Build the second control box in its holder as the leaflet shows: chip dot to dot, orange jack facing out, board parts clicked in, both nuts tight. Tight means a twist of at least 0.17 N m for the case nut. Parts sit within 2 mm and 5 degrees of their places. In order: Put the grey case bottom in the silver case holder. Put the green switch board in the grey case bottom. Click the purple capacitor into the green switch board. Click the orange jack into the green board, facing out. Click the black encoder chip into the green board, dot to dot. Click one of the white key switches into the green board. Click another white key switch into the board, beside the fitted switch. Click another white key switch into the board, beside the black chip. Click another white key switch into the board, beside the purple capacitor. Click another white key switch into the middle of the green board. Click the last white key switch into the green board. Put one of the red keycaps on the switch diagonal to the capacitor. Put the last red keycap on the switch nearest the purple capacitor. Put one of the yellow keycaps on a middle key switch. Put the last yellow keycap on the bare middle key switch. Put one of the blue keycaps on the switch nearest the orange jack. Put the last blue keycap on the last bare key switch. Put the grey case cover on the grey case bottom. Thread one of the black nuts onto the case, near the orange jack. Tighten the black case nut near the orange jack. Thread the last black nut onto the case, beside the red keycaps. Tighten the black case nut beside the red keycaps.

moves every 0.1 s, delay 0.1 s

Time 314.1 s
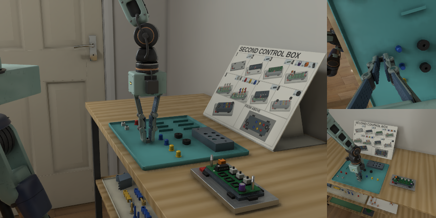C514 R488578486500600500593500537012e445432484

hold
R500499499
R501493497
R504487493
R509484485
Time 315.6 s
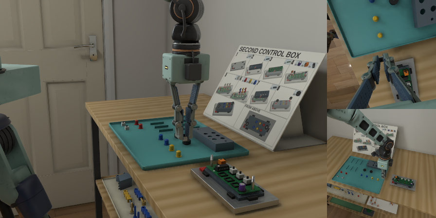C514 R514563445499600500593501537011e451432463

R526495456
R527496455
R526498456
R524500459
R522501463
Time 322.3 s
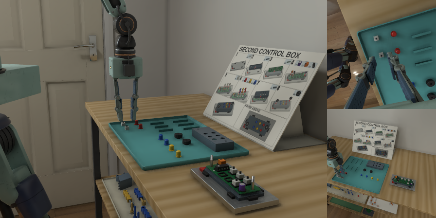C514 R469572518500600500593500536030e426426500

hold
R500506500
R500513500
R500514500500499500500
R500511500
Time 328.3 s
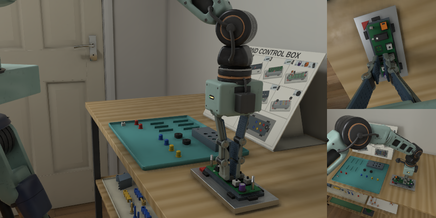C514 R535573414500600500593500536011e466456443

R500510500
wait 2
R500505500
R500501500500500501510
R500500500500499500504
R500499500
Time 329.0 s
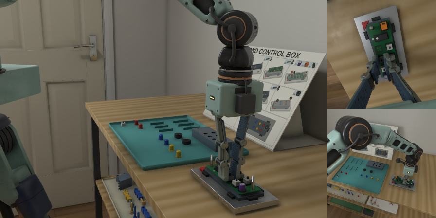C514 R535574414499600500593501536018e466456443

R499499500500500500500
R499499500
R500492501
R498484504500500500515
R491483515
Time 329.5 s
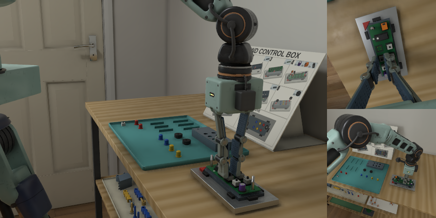C514 R534571415500600500593500537015e466455443

R484485528
R478488539
R474491545
R473494548
R473496548
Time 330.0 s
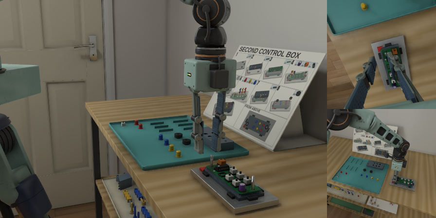C514 R523564433500600500593500537030e458441453

R473497548
R473498547
R473499548
R473499547e483487526
R473500546e483489525
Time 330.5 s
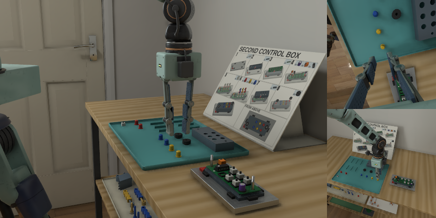C514 R508563458500600499593500537030e448430467

R473501548e482490524
R473501547e483492523
R473501547
R473502547
R473502547
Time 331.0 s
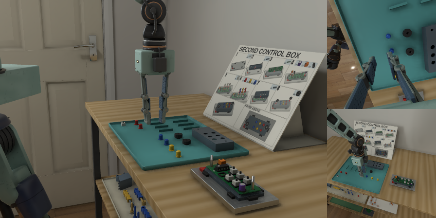C514 R492563484500600499593500537030e438425480

R474503547
R473504548
R473504547
R474504546
R475506544501501500500
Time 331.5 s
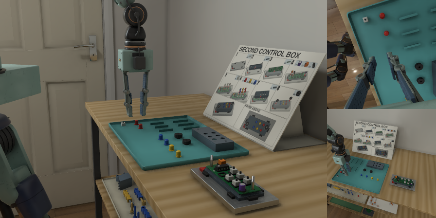C514 R477565509500600499593500537030e428423493

R476508541
R480509535
R485509527
R491510516
R496510507
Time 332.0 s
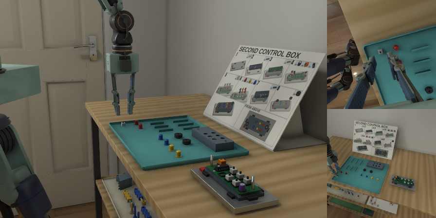C514 R465570528500600500593500536030e422426504

R499506502
R500502500
hold
hold
R500507500
R500513500500499500500
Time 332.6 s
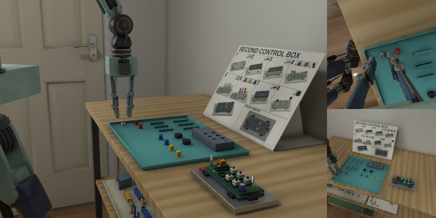C514 R465572529500600500593500536030e423428505

R500514500
R500510500
R500507500
R500505501
R500503500
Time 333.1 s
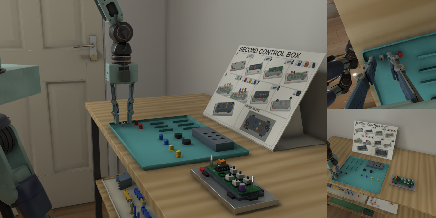C514 R465578529500600500593500537030e426432507

hold
hold
R500500500500500500470
hold
hold
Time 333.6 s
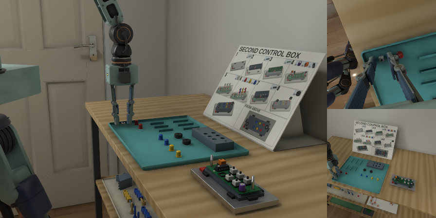C514 R465578529500600500593500537028e426432508

hold
hold
hold
R500499500
R502493497
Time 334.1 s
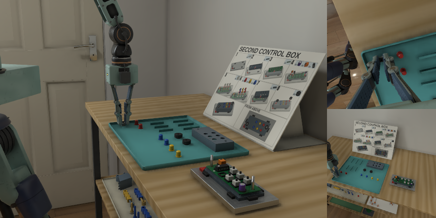C514 R465578529500600500593500537011e426432508

R504487493
R510485483
R516486473
R521487464
R524487458
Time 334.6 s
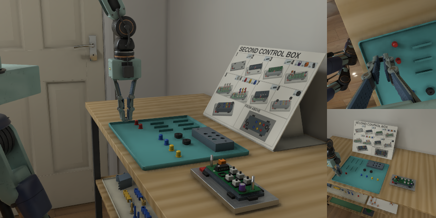C514 R469573522500600500593500537011e426428502

R525489457
R526491456
R526492455
R526492456
R526492457
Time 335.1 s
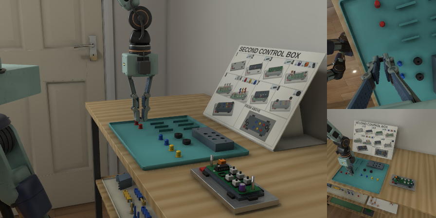C514 R484567498500600501593500537011e434425488

R526493455
R526495456
R526495455
R525495456
R526496456
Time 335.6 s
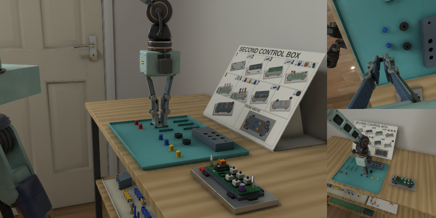C514 R499563474500600500593500537011e442426476

R527496455
R526497455
R526497456
R526498456
R526498455
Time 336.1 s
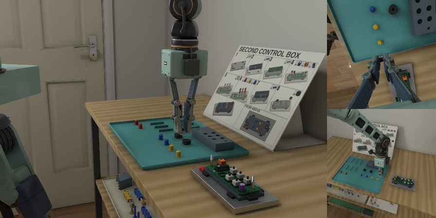C514 R514561450499600500593501537011e450432464

R526499455
R525501458
R522503462
R519504468499500499500
R515506476
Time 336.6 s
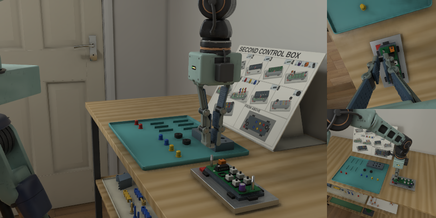C514 R528561427499600501593501537011e459442451

R509508486
R504509493
R501506498
hold
hold
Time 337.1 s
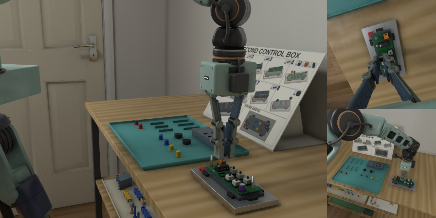C514 R532565420500600500593500537011e463448447

hold
R500507501
R500514501
R500515500
R500512500
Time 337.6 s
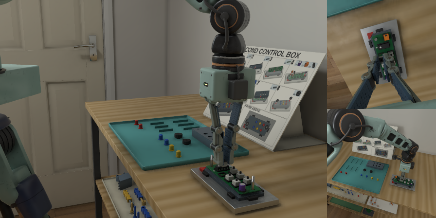C514 R532569420500600500593500537011e463450447

R500510500
R501506500
R500504500
R500504500
R500504500
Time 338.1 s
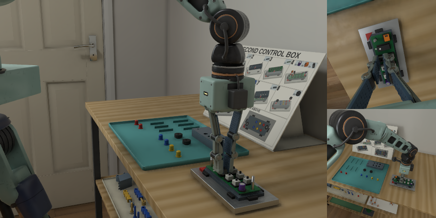C514 R532573420500600500593500537011e465452447

R500506500
R500508500
R500509500
R500509500
R501509500
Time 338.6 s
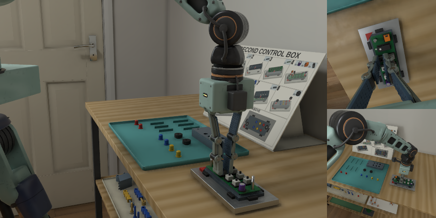C514 R532573420500600500593500537011e465453446

R501510500
hold
hold
R500505500
R500501500500500500510
R500500500500500500504
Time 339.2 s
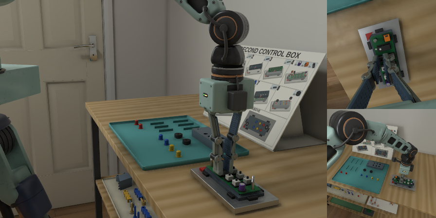C514 R532573420500600500593500537011e465453446

hold
hold
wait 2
R499498500
R499492500
R499485501500499500515
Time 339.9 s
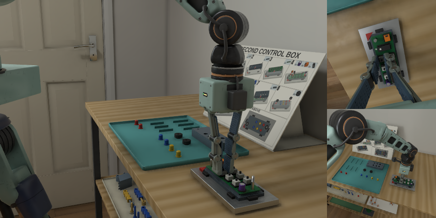C514 R532573420500600500593500537015e465452446

R495482510500494500500
R490483520500489501500
R485486533500488501500
R480490543500489500500
R477493548500490500500
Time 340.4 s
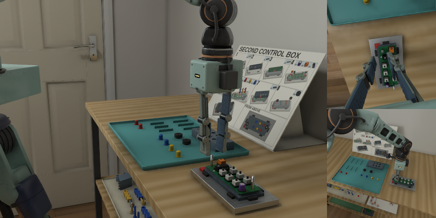C514 R527564431500600500586500551030e460443451

R476495548500491501500
R476497548500491501500
R477499548500492501500
R477500548501493501500
R477500548501493501500
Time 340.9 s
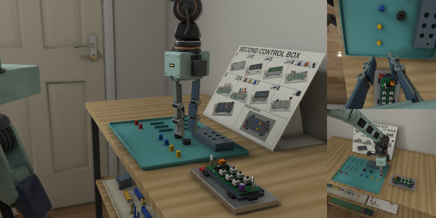C514 R513562457500600499577500564030e450432463

R476500549500493500500
R477501548500493500500
R477502549500493501500
R477503548500493501500
R476504548501492500500
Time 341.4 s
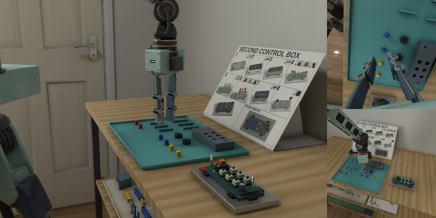C514 R500563483500600499567501574030e443427475

R476504548501492500500
R477505547500492500500
R477507548500491501500
R478508545500491501500
R481508539500491500500
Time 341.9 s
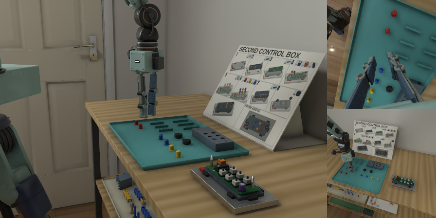C514 R486566509500600499555501584030e436426487

R485509531501490500500
R489511524501490500500
R494511513500492500500
R498509505500495500500
hold
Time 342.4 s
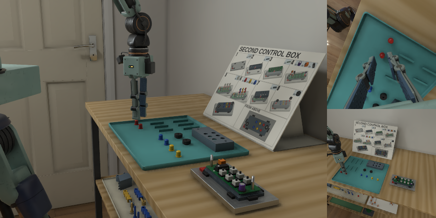C514 R479571522500600499540501591030e435429495

hold
R500500500
hold
R500502500
R500506500
R500511500
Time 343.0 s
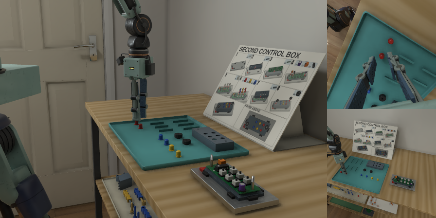C514 R480572522500600500540500592030e436430495

R500512500
R500510500
R500507500
R501504500
R500502500
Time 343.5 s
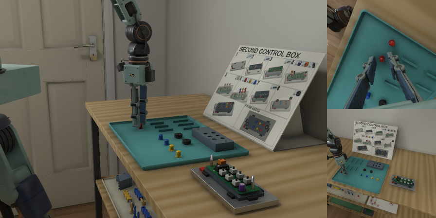C514 R479577522500600500540501592030e438433497

hold
hold
R500500500500500500470
hold
hold
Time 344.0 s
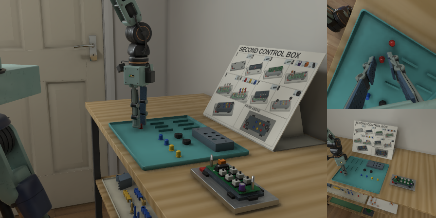C514 R479578522500600500540500592027e438434497

hold
hold
hold
R501499499
R502494497
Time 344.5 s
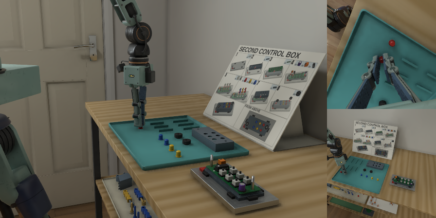C514 R480578522500600500540500592011e438434497

R504488493
R509485483
R514485473
R520486463
R522488458
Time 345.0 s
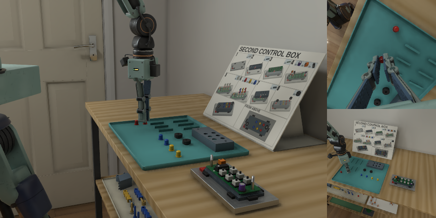C514 R485571513500600500540500592011e438430491

R523489456
R524490454
R524492454
R524493455
R524493454
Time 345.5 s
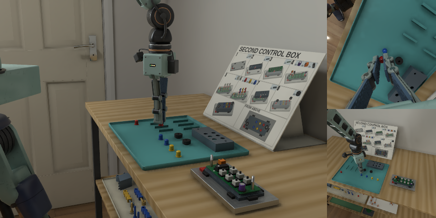C514 R498566489500600500540500592011e443428477

R525493454
R524494455
R525495454
R525495454
R524496454
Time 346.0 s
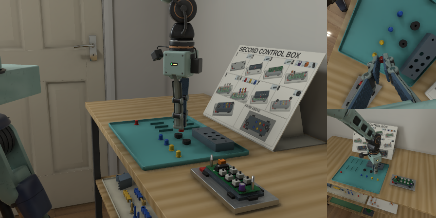C514 R512562464499600500540500592011e449430464

R524496454
R524497455
R525497455
R525497453
R525498453
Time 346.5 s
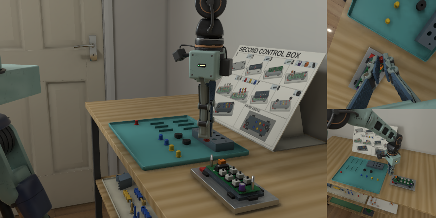C514 R526560439499600500540500592011e455437451

R524500456
R522501458
R521503461
R517505468
R514506475
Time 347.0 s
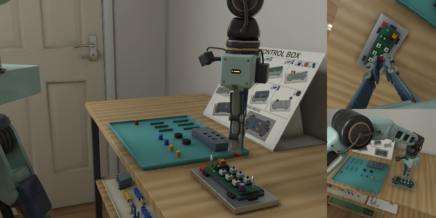C514 R539561416499600500540500592011e463451438

R509508485
R504509494
R502506498
R500502499
hold
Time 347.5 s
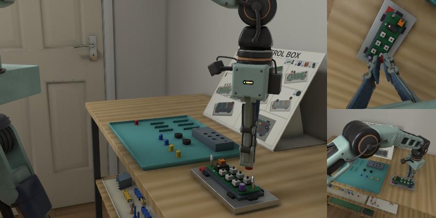C514 R543564411500600500540500592011e465459434

hold
R500505500
R499509501
R499509501
R500507500
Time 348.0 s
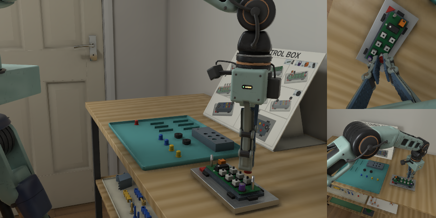C514 R542567411500600500540500592011e466460434

R501505500
R501504500
R500503500
R499504500
R500505500
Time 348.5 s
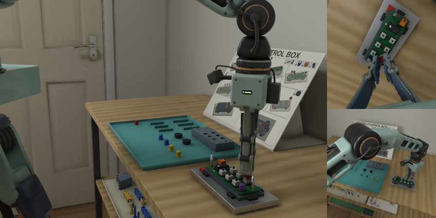C514 R542569411500600500540500592011e466461434

R500504500
hold
hold
R500501500
R500500500500500500510
R500500500500500500507
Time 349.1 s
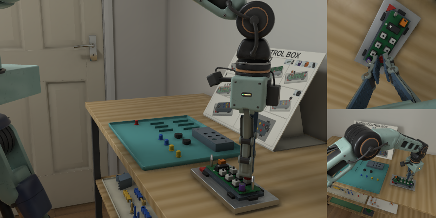C514 R542570411500600500540500592011e466461434

hold
hold
R500499500
R500493501500501500500
R499486504500502500500
R492484515500505500503
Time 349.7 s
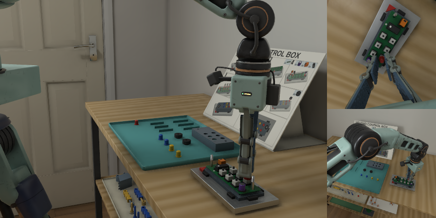C514 R542569411500600500540500591018e466461434

R486487527500507500500
R481491538500507500500
R477493544500506501500
R476495547500505501500e488472530
R476497547500505500500e488476530
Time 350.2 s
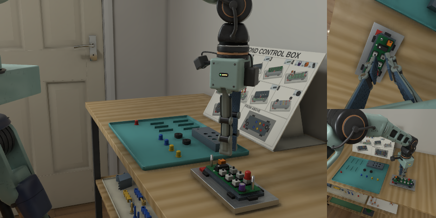C514 R534562426500600500550500587021e461446444

R476498547500505500500
R476499546501505501500
R476499546501504501500
R476500547500504501500
R476500547500504501500
